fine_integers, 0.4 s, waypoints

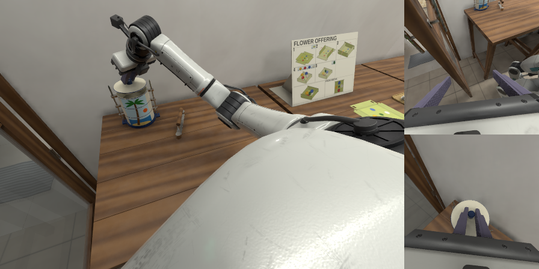R 716 -337 999, 71 -1 -70, -1 -100 0, 21. L 262 370 914, 50 -50 -71, -71 -71 0, 128. Base. Head -50 45. Camera 122 -62 1297, 45 -54 -71, -77 -64 0
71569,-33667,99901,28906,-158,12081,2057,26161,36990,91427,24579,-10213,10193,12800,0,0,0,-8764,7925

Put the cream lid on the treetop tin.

71585,-33710,97891,28977,-126,11947,0,26225,36902,91418,24579,-10220,10173,12800,0,1,-5,-8750,7927
